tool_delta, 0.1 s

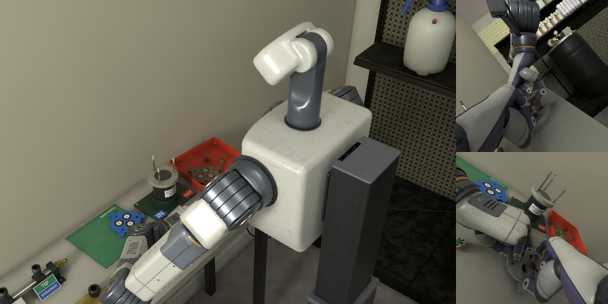R -55 1202 1220, 0 100 0, -52 0 85, 6, tips 18 32 106, 19 61 108, 6 46 62, -10 43 55, -22 42 50. L -90 1208 1206, 51 75 43, -57 66 -48, 0, tips 21 -44 80, 18 -47 124, 6 -44 74, -10 -40 66, -22 -39 59. Base. Camera 1227, -1 61 80, 100 1 0

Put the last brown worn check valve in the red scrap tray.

R500502498500500500494t500507496i501491494m500499501r500500499l501499501 L501506506499500500500t500501500i501508496m500500500r500500500l500500500
